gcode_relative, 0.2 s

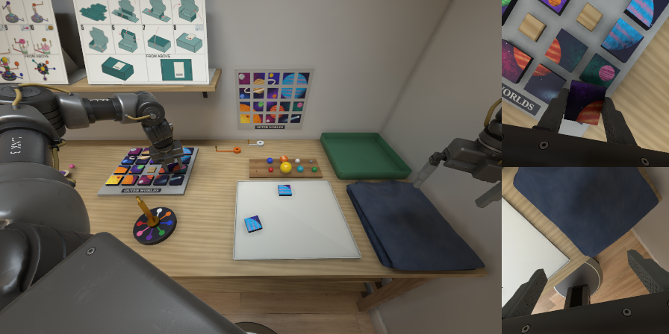R 589 -232 270, 0 0 -100, 0 -100 0, 110. L 469 593 82, 15 18 -97, 77 -63 0, 45. Base. Head 29 43. Camera 123 40 609, 64 35 -68, 48 -88 0

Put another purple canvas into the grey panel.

T1 G91 G1 X0.0 Y0.3 Z0.1
T2 G91 G1 X-5.1 Y48.1 Z-6.7 A-0.1 B-0.2 C-6.6 S42.4
